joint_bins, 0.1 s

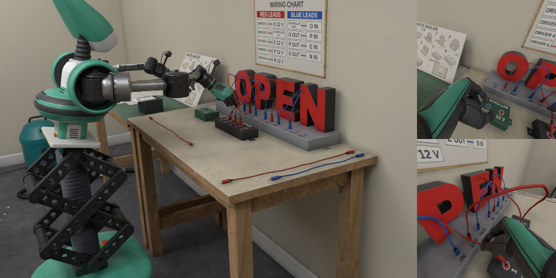R joints 98 18 -91 73 38 -91 145, 713 -98 99, 56 14 -81, 24 -97 0, 0, tips 15 43 126, 16 57 127, 6 45 63, -10 43 56, -22 42 51. L joints 88 59 -76 122 36 -67 125, 593 125 153, 43 -56 -71, -79 -61 1, 11, tips 15 -28 125, 15 -65 125, 6 -44 74, -10 -40 66, -21 -39 60. Torso joints 177. Base. Camera -259 -1800 578, 41 86 -31, 89 -45 -6

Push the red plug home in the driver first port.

128 140 128 148 121 134 134 2 128 128 128 128 128 128 128 128 128 128 128 128 128 128 128 126 127 128 133 124 126 132 29 128 128 128 128 128 128 128 128 128 128 128 128 128 128 128 128 128 128 128
